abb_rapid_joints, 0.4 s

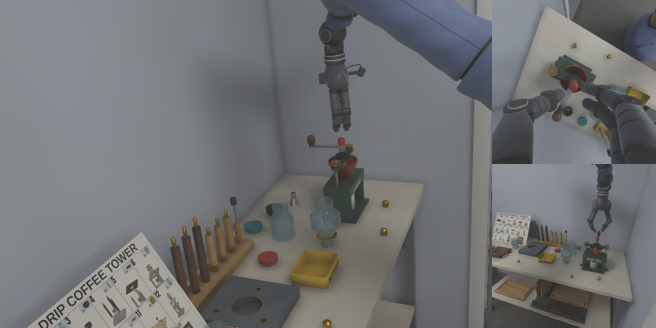R joints 129 24 98 98 59 32 51, 395 -907 1080, -1 0 -100, -3 100 0, 32, tips 0 -28 176, 15 26 178, -15 26 178. Torso joints 685. Base. Camera 506 687 1620, 11 -92 -37, -99 -6 -13
MoveAbsJ [128.6,23.7,98.5,97.7,58.8,31.5,50.7], vmax, fine, tool0;
g_MoveTo 31.7;
Set_thumb [0.0,-27.7,176.5];
Set_index [15.2,26.4,178.0];
Set_middle [-15.2,26.4,178.0];
Set_torso [684.6];
Set_base [0.0,0.0,0.0];

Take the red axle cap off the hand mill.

MoveAbsJ [126.1,25.5,101.3,97.8,56.8,28.2,52.7], vmax, fine, tool0;
Set_thumb [0.0,-27.8,176.8];
Set_index [15.2,26.4,178.4];
Set_middle [-15.2,26.4,178.4];
Set_base [0.0,0.1,0.0];
